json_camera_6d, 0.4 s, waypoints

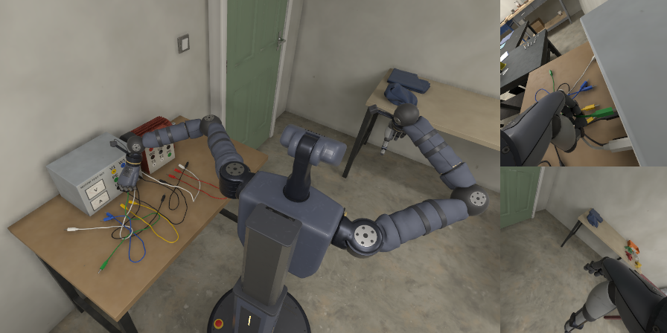R 521 -87 1189, -7 73 68, 49 -57 66, 96, tips 15 -12 123, 21 106 124, 4 106 125, -13 107 122, -28 104 102. L -530 94 1358, -10 56 82, 34 -76 56, 0, tips 11 -51 103, 21 -43 104, 6 -45 63, -10 -43 56, -22 -42 51. Base. Camera 1107, 7 -73 -68
{"right": {"position": [0.521, -0.087, 1.189], "rotation": [-0.868, -0.378, 0.322, 0.492, -0.568, 0.660], "gripper": 0.096, "thumb": [0.015, -0.012, 0.123], "index": [0.021, 0.106, 0.124], "middle": [0.004, 0.106, 0.125], "ring": [-0.013, 0.107, 0.122], "little": [-0.028, 0.104, 0.102]}, "left": {"position": [-0.530, 0.094, 1.358], "rotation": [-0.934, -0.340, 0.112, 0.343, -0.757, 0.556], "gripper": 0.000, "thumb": [0.011, -0.051, 0.103], "index": [0.021, -0.043, 0.104], "middle": [0.006, -0.045, 0.063], "ring": [-0.010, -0.043, 0.056], "little": [-0.022, -0.042, 0.051]}, "base": [0.000, 0.000, 0.000]}

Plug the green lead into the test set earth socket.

{"right": {"position": [0.521, -0.087, 1.189], "rotation": [-0.868, -0.378, 0.321, 0.492, -0.568, 0.660], "gripper": 0.096, "thumb": [0.015, -0.012, 0.123], "index": [0.021, 0.106, 0.124], "middle": [0.004, 0.106, 0.125], "ring": [-0.013, 0.107, 0.122], "little": [-0.028, 0.104, 0.102]}, "left": {"position": [-0.510, 0.105, 1.344], "rotation": [-0.930, -0.347, 0.122, 0.354, -0.755, 0.553], "gripper": 0.000, "thumb": [0.019, -0.058, 0.098], "index": [0.023, -0.035, 0.098], "middle": [0.006, -0.045, 0.063], "ring": [-0.010, -0.043, 0.055], "little": [-0.021, -0.041, 0.051]}, "base": [0.000, 0.000, 0.000]}
